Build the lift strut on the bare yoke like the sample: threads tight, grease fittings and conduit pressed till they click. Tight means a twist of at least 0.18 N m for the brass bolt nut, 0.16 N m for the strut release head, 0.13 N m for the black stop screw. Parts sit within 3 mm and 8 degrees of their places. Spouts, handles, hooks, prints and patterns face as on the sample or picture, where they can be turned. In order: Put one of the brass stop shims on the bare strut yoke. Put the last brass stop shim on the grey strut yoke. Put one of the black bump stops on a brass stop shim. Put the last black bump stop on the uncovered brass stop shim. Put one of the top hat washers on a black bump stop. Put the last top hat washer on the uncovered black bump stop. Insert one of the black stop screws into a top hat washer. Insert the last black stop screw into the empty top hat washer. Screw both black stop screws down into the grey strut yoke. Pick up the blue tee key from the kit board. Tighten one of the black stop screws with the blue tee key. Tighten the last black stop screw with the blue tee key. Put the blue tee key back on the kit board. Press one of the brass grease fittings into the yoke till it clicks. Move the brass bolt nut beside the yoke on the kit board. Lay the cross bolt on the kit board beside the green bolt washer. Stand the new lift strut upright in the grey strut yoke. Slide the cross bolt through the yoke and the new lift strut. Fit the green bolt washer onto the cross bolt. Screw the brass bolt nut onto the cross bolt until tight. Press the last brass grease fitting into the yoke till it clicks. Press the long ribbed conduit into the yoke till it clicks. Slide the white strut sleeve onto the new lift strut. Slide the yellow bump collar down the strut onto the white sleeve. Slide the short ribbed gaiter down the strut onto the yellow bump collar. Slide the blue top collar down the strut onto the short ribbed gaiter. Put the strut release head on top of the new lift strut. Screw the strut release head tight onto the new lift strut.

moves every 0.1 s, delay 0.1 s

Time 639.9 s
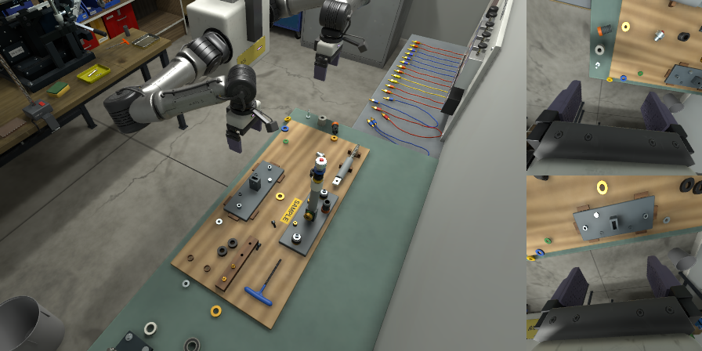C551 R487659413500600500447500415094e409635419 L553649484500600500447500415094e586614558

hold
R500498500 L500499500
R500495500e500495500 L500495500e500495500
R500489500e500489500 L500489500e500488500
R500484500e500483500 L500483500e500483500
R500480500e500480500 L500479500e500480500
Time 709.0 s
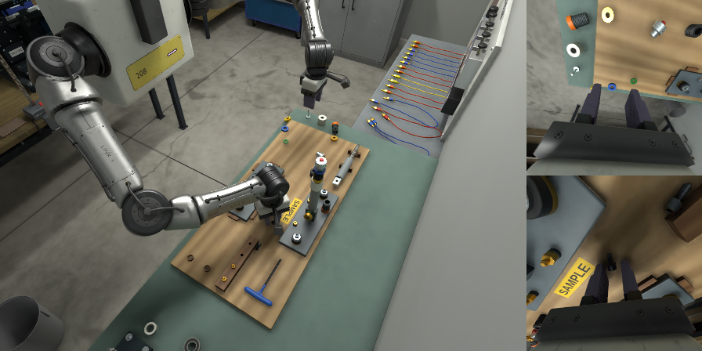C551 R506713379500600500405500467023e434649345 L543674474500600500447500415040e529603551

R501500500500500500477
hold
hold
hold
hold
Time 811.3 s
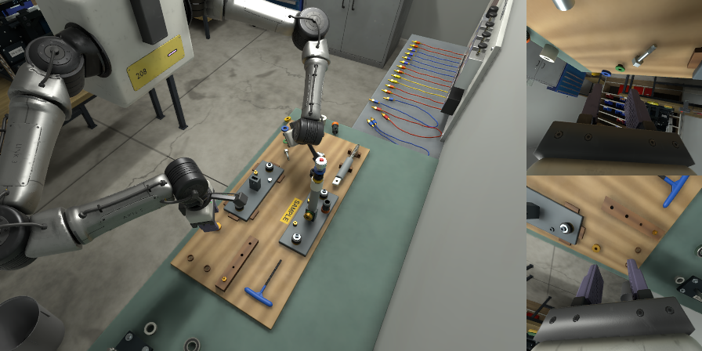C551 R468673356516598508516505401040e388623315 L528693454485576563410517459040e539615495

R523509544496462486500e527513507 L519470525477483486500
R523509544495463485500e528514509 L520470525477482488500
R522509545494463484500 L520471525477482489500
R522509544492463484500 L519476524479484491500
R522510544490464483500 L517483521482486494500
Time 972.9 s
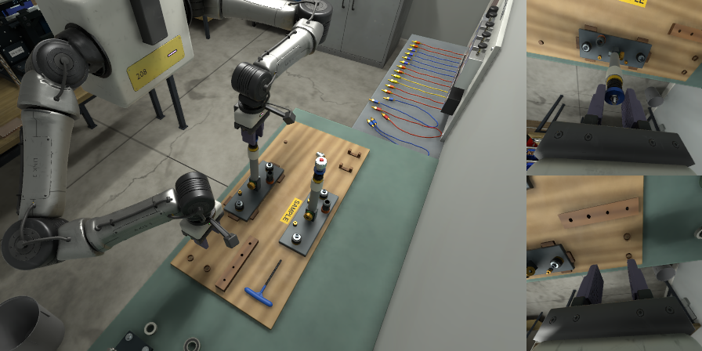C551 R464680346500600500448501415040e386645325 L493653409497600502448500415028e537604478

hold
hold
hold
L500499500
L500495500
L501489501501501500503
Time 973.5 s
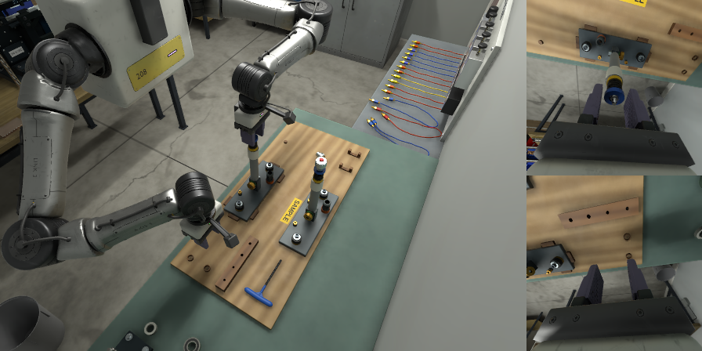C551 R464680346500600500448501415040e386645325 L493653409497600502448500415036e537604478

L506478504503502501500
L513475508506504503500
L525490516508505505500
L533510522509506507500
L536523525509507507500
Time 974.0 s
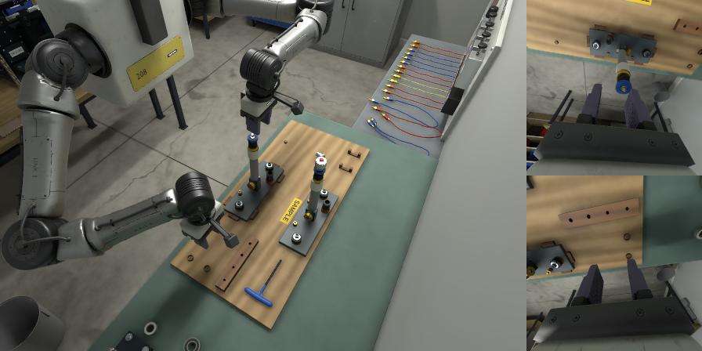C551 R464680346500600500448501415040e386645325 L499645412493599509444504418039e538600481

L536528524509507507500
L535530523509507507500e502511518
L534530522508507507500
L534530522508507508500
L534530523509507508500
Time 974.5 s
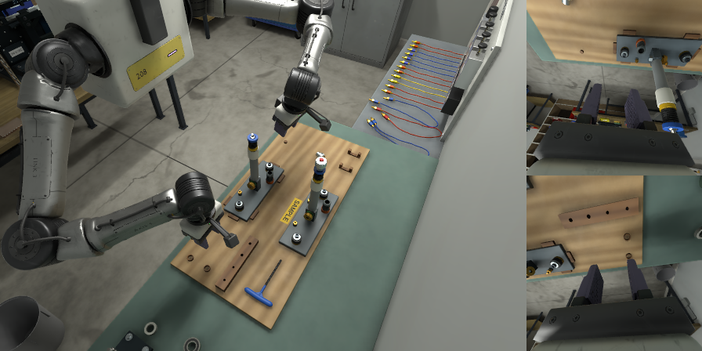C551 R464680346500600500448501415040e386645325 L518659425482595527432508427039e540606493

L534529522508507508500
L534529522508506508500
L534530522508506508500
L533531521508507508500
L530534520508507508500
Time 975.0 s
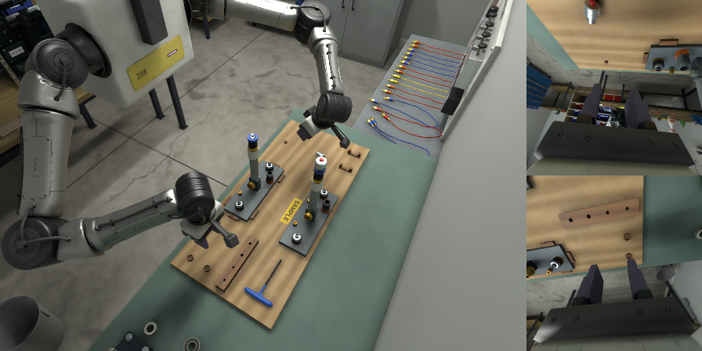C551 R464680346500600500448501415040e386645325 L537676438471585544423507437039e539614495

L527536517507506509500e493517482
L521539514507505509500e490520476
L514537509506505507500
L506528504504504504500
L501517501502502502500
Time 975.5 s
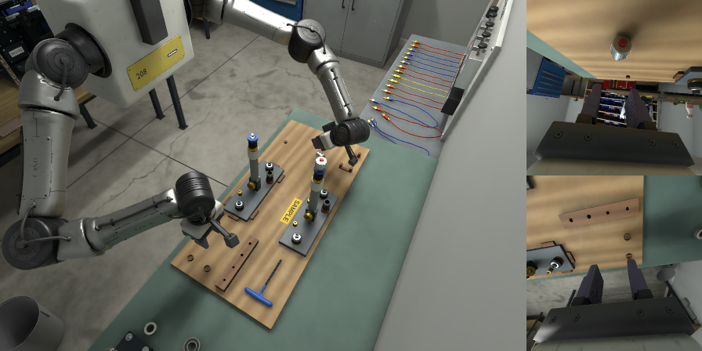C551 R464680346500600500448500415040e386645325 L550695447463572558416501446039e534625485

hold
L500502499
hold
L500500499
hold
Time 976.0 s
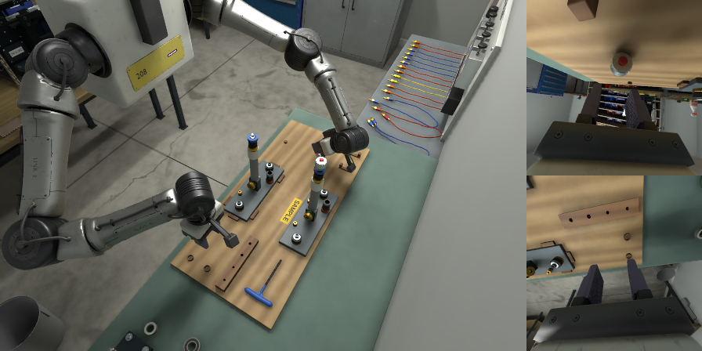C551 R464680346500600500448501415040e386645325 L550700447463571560415500447039e532628482

hold
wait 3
L500503500498500499500
L500506499495499497500
L500511499492499495500
L501514498490499494500
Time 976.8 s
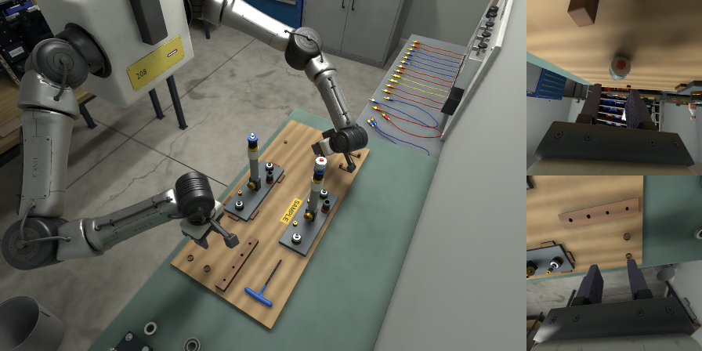C551 R464680346500600500448501415040e386645325 L550701447464575556416500446039e533628484

L501516499492498495500
L500516500496499497500
L500513500
L500508499
L500505500
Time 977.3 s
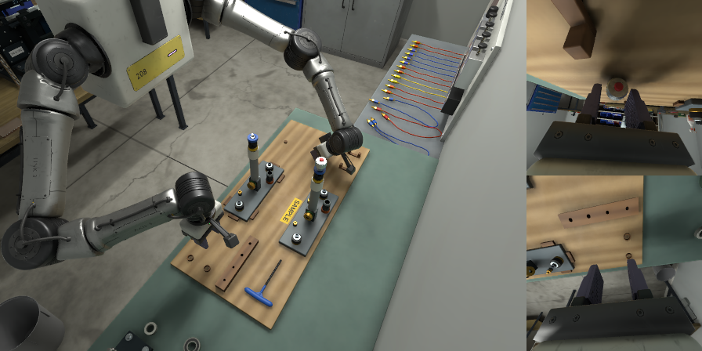C551 R464680346500600500448500415040e386645325 L550709446469582548416500445039e532631487

L500503500
hold
hold
L500500500500500500477
hold
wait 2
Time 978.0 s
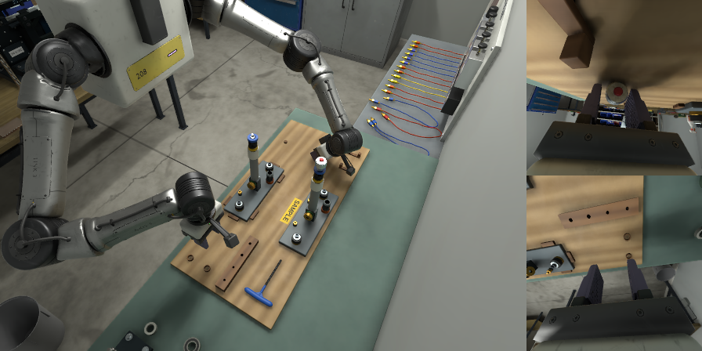C551 R464680346500600500448501415040e386645325 L550710446469582548416500445039e532632487

hold
hold
hold
hold
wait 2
L500495500498500500500
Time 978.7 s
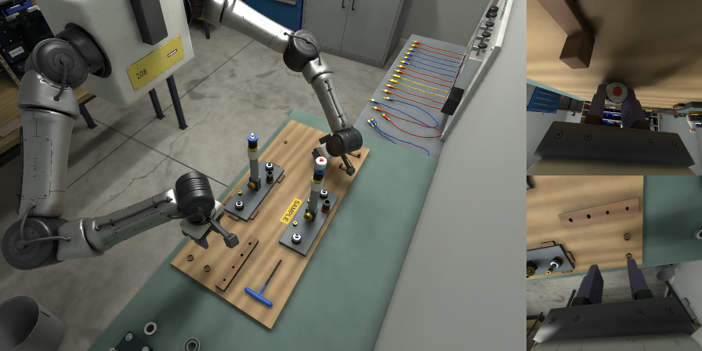C551 R464680346500600500448501415040e386645325 L550710446469582548416500445027e532632487

L499490499496501501500
L494480496491503503500e509486518
L485471490485505505500e511481528
L476464484478506506500e510482538
L468462480473508506500e507486541
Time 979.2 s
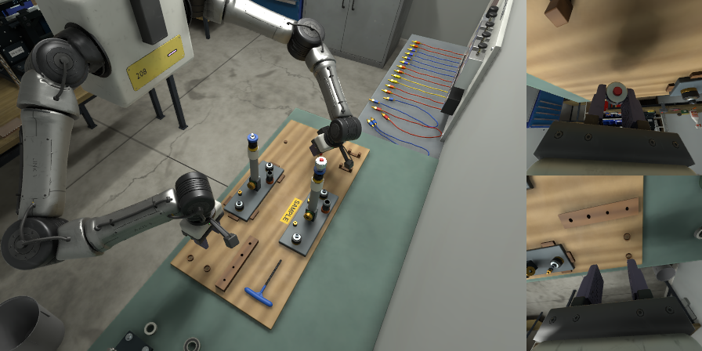C551 R464680346500600500448501415040e386645325 L546700443467588535414487451027e535626495

L464460477470509505500e504489539
L462460475469510504500e502491534
L462460475469510502500
L462460476469510500500
L463460476470509498500
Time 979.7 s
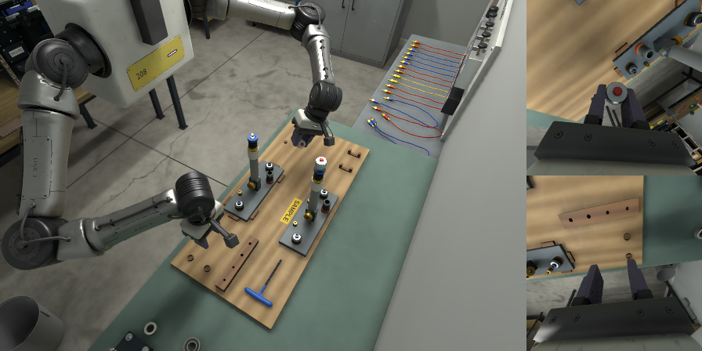C551 R464680346500600501448501415040e386645325 L526679430464593490409463482027e537621514

L463460475470509496500
L463459475469509493500
L463459476470508492500
L464458477471507491500
L465460477471507489500
